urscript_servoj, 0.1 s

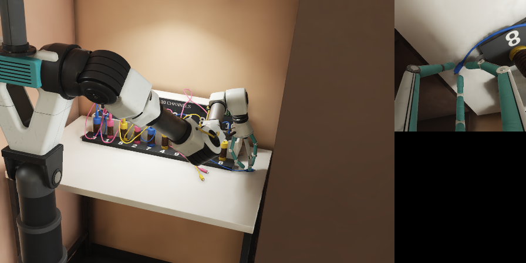R joints 36 35 -23 70 26 -93 -21, 620 -535 26, 8 -25 -97, 90 43 -4, 26, tips 0 -20 199, 17 10 200, -17 10 199. Torso joints 494. Base. Camera -886 -646 864, 88 19 -43, 25 -97 8
servoj([0.6291, 0.6057, -0.4015, 1.2182, 0.4550, -1.6243, -0.3611])
rq_move(216)
set_thumb([0.000, -0.020, 0.199])
set_index([0.017, 0.010, 0.200])
set_middle([-0.017, 0.010, 0.199])
set_torso([0.494])
set_base([0.000, 0.000, 0.0000])

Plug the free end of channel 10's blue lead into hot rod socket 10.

servoj([0.6241, 0.5913, -0.4153, 1.1646, 0.4472, -1.5686, -0.3650])
set_index([0.016, 0.010, 0.200])
set_middle([-0.017, 0.010, 0.200])
